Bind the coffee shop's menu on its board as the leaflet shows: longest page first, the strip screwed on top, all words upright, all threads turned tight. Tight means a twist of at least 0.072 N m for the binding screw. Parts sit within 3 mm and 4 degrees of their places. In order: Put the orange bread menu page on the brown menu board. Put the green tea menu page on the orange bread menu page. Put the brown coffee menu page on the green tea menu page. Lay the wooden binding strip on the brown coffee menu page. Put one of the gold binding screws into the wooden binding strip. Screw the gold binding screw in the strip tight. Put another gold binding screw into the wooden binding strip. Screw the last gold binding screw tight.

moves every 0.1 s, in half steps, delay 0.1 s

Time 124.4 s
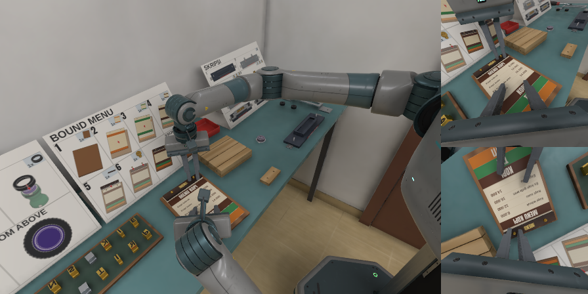C539 R468647389500600500404500471017e538585438 L481647356495564577600500506050e539658268

R502498499500360500500
R502498499501360502500
R502498499501358502500
R502498499500358500500
R502498499502366499500
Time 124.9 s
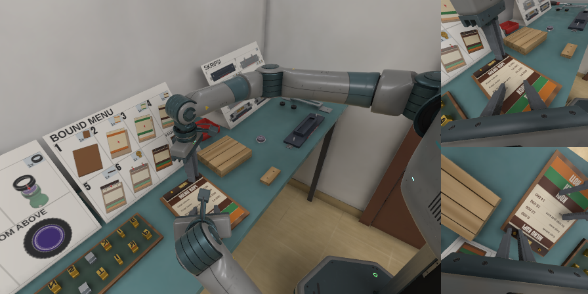C539 R468647389499600500487500401017e538583439 L481647356495564577600500506050e539658268

R502498499502406499500
R502498499501450502500
hold
hold
hold
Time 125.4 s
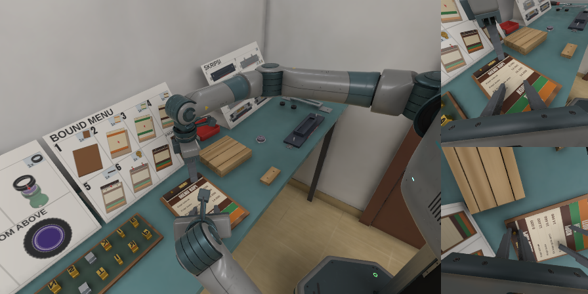C539 R468647389499600500529500404017e538583439 L481647356495564577600500506050e539658268

R502498499500500500500
hold
hold
R502498499500500500483
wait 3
R503498500500526500500
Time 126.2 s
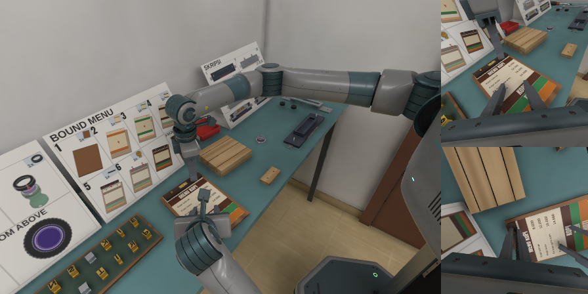C539 R468647389500600500529500404008e538583439 L481647356495564577600500506050e539658268

R503498500500570500500
R503498500500610500500
R502498499500630500500
R502498499500638500500
R502498499498640501500
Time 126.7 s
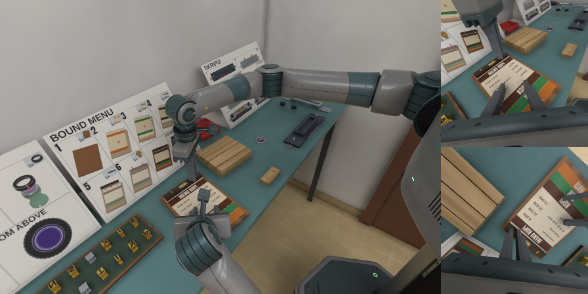C539 R468647389500600500457500409008e538584438 L481647356495564577600500506050e539658268

R502498499498642501500
R502498499498642501500
R502498499500642500500
R502498499500640500500
R502498499500640500500
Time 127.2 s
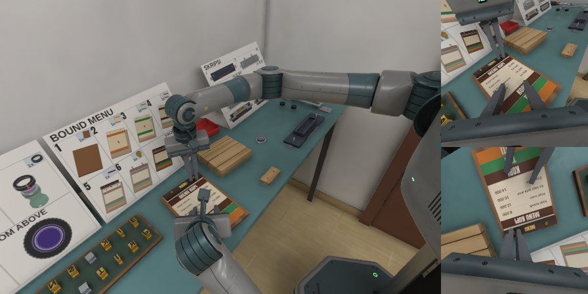C539 R468647389500600500402500481008e538585438 L481647356495564577600500506050e539658268

R503498500500642500500
R503498500500642500500
R503498500500642500500
R502498499500642500500e499518493
R502498499500642500500
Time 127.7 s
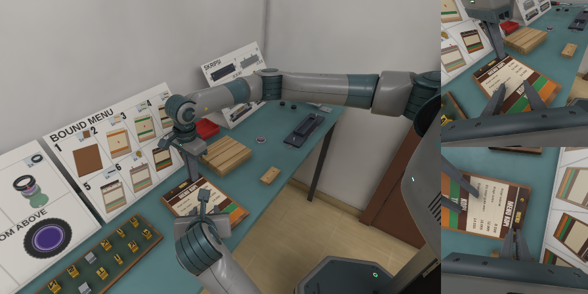C539 R468647389500600500435500576008e538587438 L481647356495564577600500506050e539658268

R502498499500642500500
R502498499500640500500
R502498499500640500500
R502498499500642500500
R502498499500642500500
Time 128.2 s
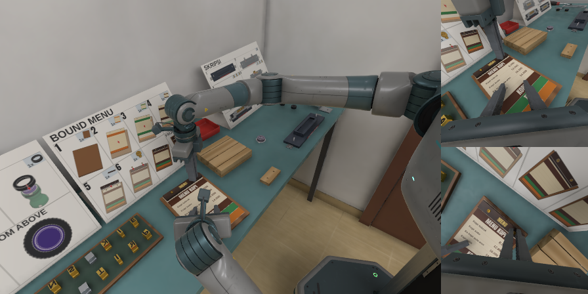C539 R468647389500600500533500595008e538590437 L481647356495564577600500506050e539658268

R502498499500642500500
R502498499500642500500
R502498499500642500500
R502498499500640500500
R502498499500640500500
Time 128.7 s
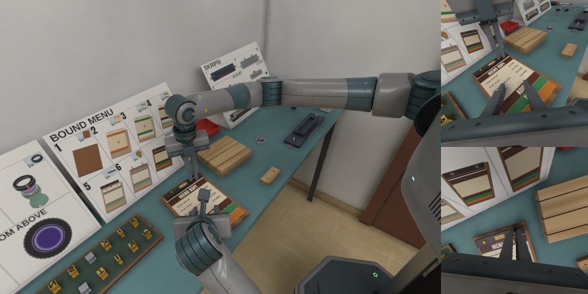C539 R468647389500600500598500519008e538593436 L481647356495564577600500506050e539658268

R502498499500616500500
R502498499500572500500
R502498499500532500510
hold
hold
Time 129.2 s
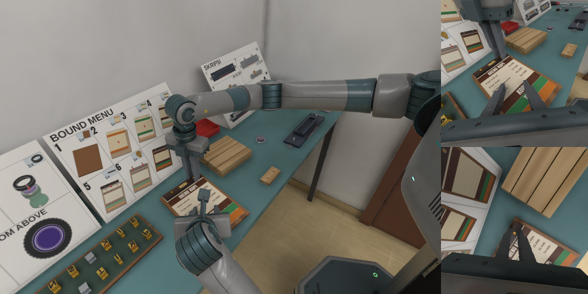C539 R468647389500600500591500458018e538595436 L481647356495564577600500506050e539658268

R503498500
R503498500500474500500
R503498500500430500500
R503498500501390502500
R502498499500368500500
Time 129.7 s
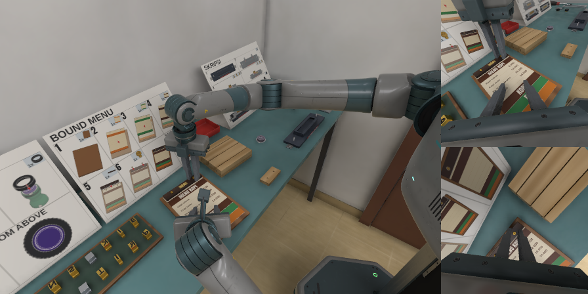C539 R468647389500600500599500488018e538594436 L481647356495564577600500506050e539658268

R502498499500362500500
R502498499500360500500
R502498499500360500500
R503498497500358500500
R502498499500358500500
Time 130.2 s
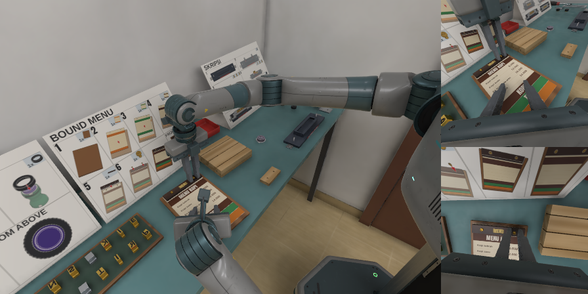C539 R468647389500600500569500573018e538591437 L481647356495564577600500506050e539658268

R503498500500358500500
R503498500500360500500
R502498499500360500500
R502498499500360500500
R502498499500358500500
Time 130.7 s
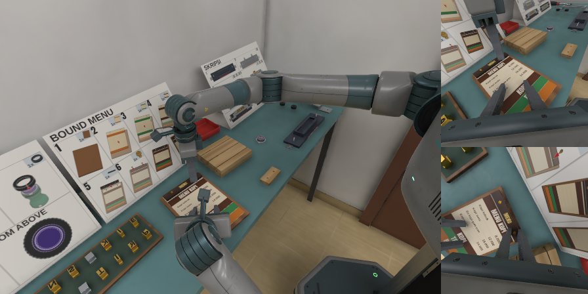C539 R468647389500600500472500596018e538588438 L481647356495564577600500506050e539658268

R503498500500358500500
R503498500500358500500
R502498499500358500500
R502498499500360500500
R502498499500360500500
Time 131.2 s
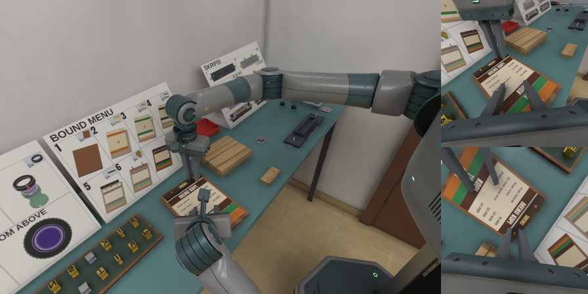C539 R468647389500600500403500523018e538586438 L481647356495564577600500506050e539658268

R501498502500360500500
R501498502500358500500
R502498499500358500500
R502498499500358500500
R502498499500358500500
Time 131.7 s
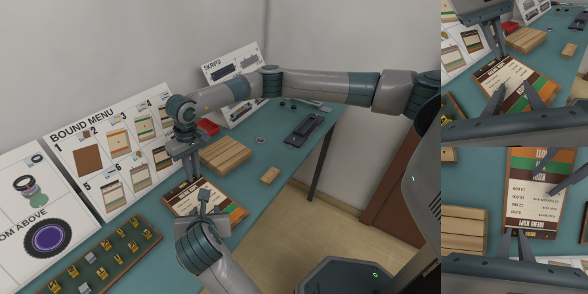C539 R468647389500600500431499427018e538584439 L481647356495564577600500506050e539658268

R502498499501360502500
R502498499501360502500
R502498499503384500500
R502498499502428499500
R502498499500468500500
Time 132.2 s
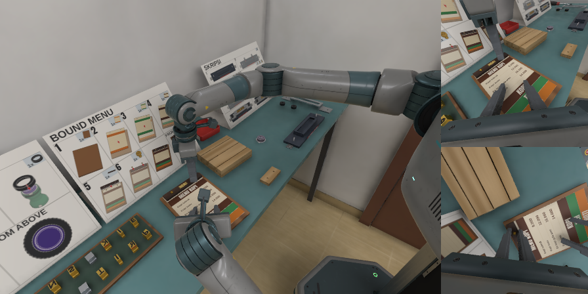C539 R468647389500600500521500402018e538583439 L481647356495564577600500506050e539658268

hold
hold
hold
R502498499500500500482
hold
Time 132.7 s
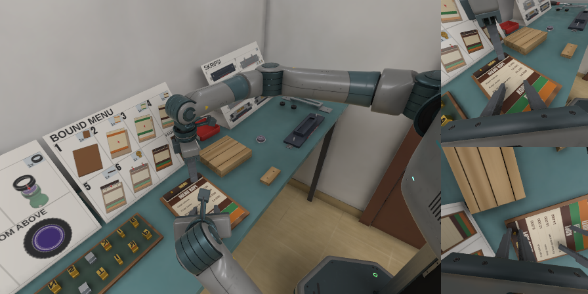C539 R468647389500600500529500404009e538583439 L481647356495564577600500506050e539658268

hold
hold
R502498499500508500500
R502498499500546500500
R502498499500592500500
R502498499500624500500
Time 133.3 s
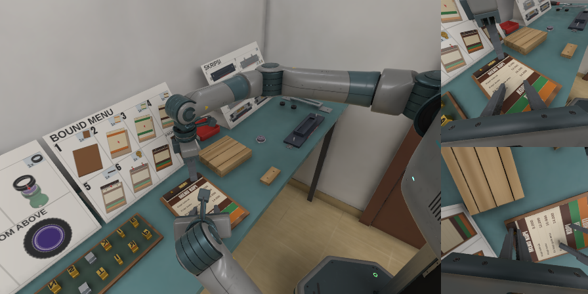C539 R468647389500600500515500401008e538583439 L481647356495564577600500506050e539658268

R502498499500636500500
R502498499500640500500
R502498499500640500500
R502498499500642500500
R503498500500642500500
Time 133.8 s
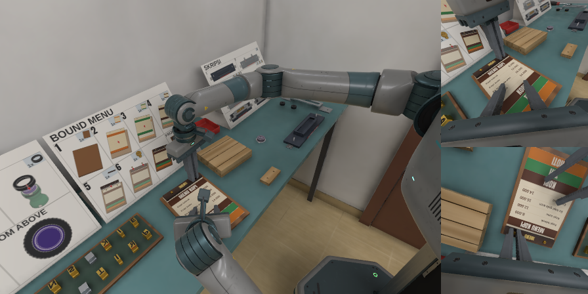C539 R468647389500600500425500434008e538584438 L481647356495564577600500506050e539658268

R503498500500642500500
R503498500500642500500
R503498500500640500500
R503498500500640500500e497516493
R503498500500642500500
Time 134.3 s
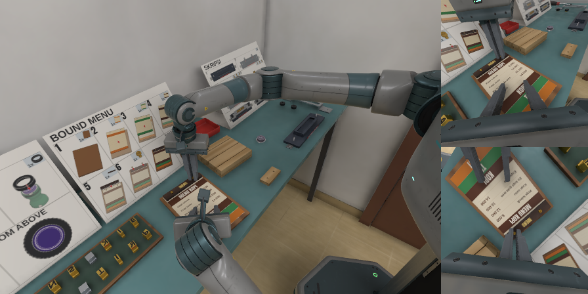C539 R468647389500600500403500523008e538585438 L481647356495564577600500507050e539658268

R502498499500642500500
R502498499500642500500
R502498499500642500500
R502498499500642500500
R502498499500640500500
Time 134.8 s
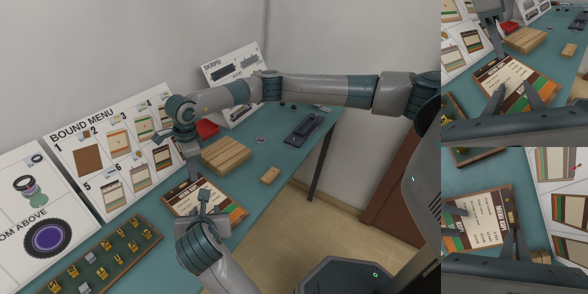C539 R468647389500600500481500598008e538589438 L481647356495564577600500506050e539658268

R502498499500640500500
R502498499500642500500
R503498497500642500500
R503498497500642500500
R503498497500640500500e500522490
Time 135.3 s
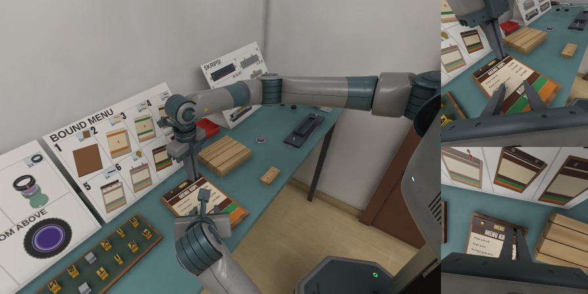C539 R468647390500600500576500565008e538591437 L481647356495564577600500506050e539658268

R502498499500640500500
R502498499500642500500
R502498499500634500500
R502498499500596500500
R502498499500550500510
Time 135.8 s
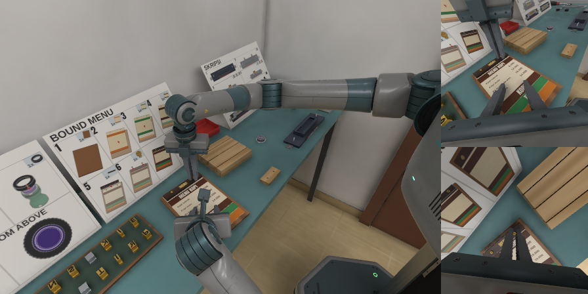C539 R468647389500600500598500478008e538595436 L481647356495564577600500506050e539658268

R502498499500518500509
hold
hold
R502498499500492500500
R502498499500452500500
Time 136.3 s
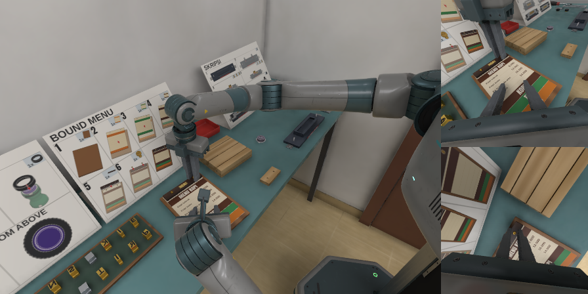C539 R468647389500600500590500457017e538595435 L481647356495564577600500507050e539658268

R502498499500408500500
R503498500501376502500
R503498500501364502500
R502498499500360500500
R502498499500360500500
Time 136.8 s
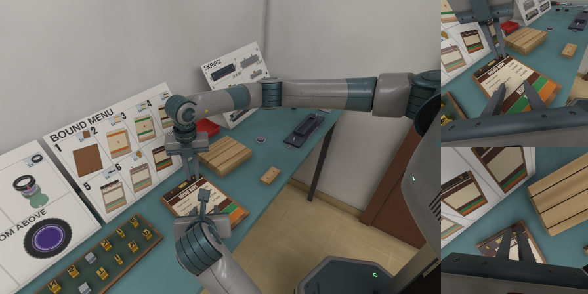C539 R468647389500600500596500529017e538592437 L481647356495564577600500507050e539658268

R502498499500360500500
R502498499500360500500
R502498499500358500500
R503498500500358500500
R503498500500358500500
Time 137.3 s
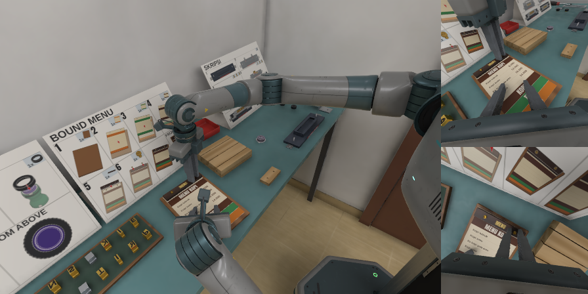C539 R468647389500600500533500594017e538590437 L481647356495564577600500507050e539658268

R503498500500358500500
R502498499500360500500
R502498499500360500500
R502498499500360500500
R502498499500358500500
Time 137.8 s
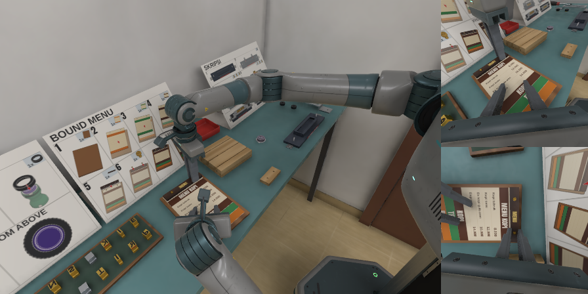C539 R468647389500600500427500569017e538587438 L481647356495564577600500507050e539658268

R503498500500358500500
R503498500500358500500
R501498502500360500500
R502498499500360500500
R502498499500358500500
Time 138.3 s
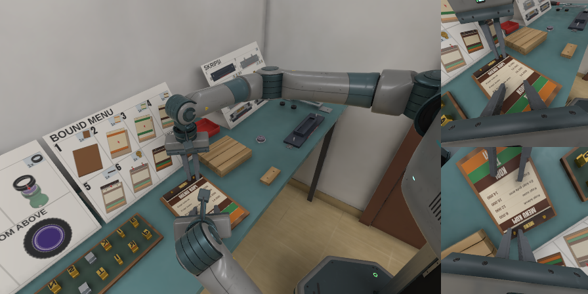C539 R468647389500600500404500471017e538585439 L481647356495564577600500507050e539658268

R502498499500358500500
R502498499500358500500
R502498499501360502500
R502498499501360502500
R503498500501366502500
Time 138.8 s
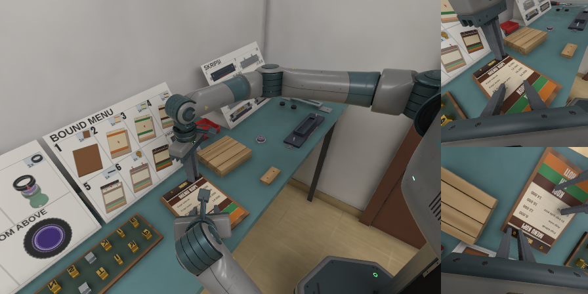C539 R468647389500600500467499406017e538583439 L481647356495564577600500507050e539658268

R503498500502404499500
R502498499
R500498497500482500500
hold
hold
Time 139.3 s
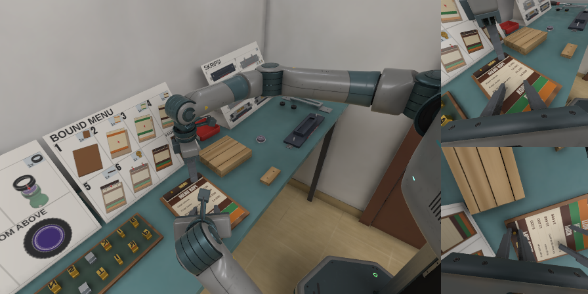C539 R468647389500600500529500404017e538583439 L481647356495564577600500507050e539658268

hold
R503498500500500500483
hold
hold
hold
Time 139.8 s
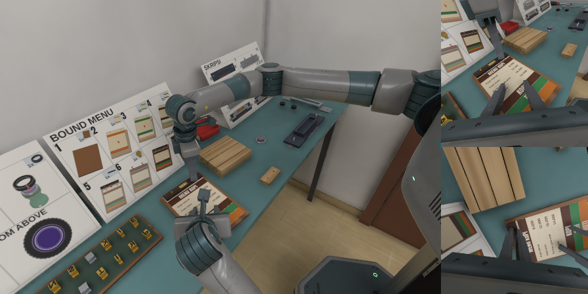C539 R468647389500600500529500404008e538583439 L481647356495564577600500507050e539658268

R502498499500526500500
R502498499500570500500
R502498499500610500500
R502498499500632500500
R502498499500638500500
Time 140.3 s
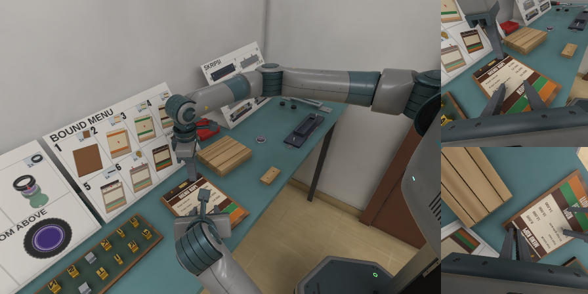C539 R468647389500600500477500403008e538583438 L481647356495564577600500507050e539658268

R502498499500640500500
R502498499500642500500
R503498500500642500500
R503498500500642500500
R503498500500642500500
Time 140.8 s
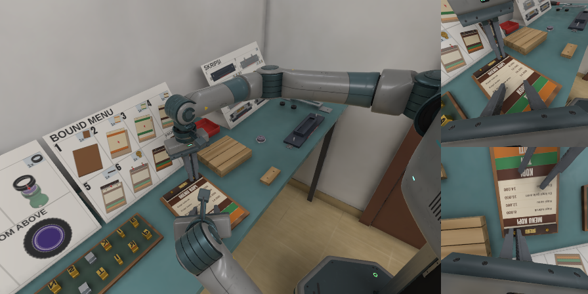C539 R468647389500600500408500461008e538584438 L481647356495564577600500507050e539658268

R502498499500642500500
R502498499500640500500
R502498499500640500500
R502498499500642500500
R502498499500642500500
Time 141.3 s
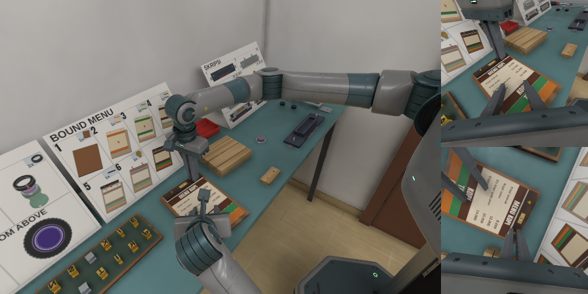C539 R468647389500600500427500568008e538586438 L481647356495564577600500507050e539658268

R502498499500642500500e499520493
R502498499500642500500
R502498499500642500500
R502498499500642500500
R502498499500640500500
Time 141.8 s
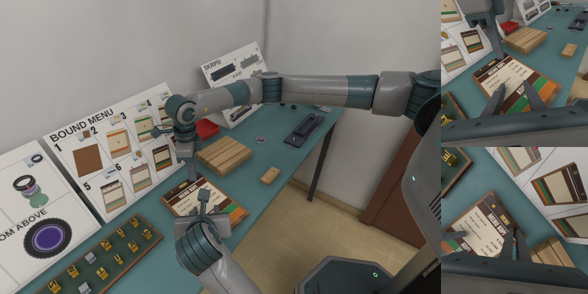C539 R468647389500600500523500597008e538590437 L481647356495564577600500507050e539658268

R502498499500640500500
R502498499500640500500
R502498499500642500500
R502498499500642500500
R502498499500642500500
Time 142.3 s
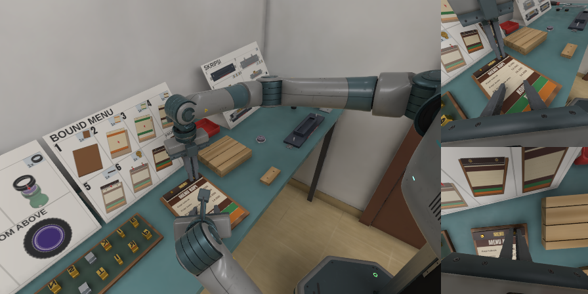C539 R468647389500600500596500529008e538593436 L481647356495564577600500507050e539658268

R502498499500642500500
R502498499500616500500
R502498499500572500500
R503498500500532500510
R503498500500510500509
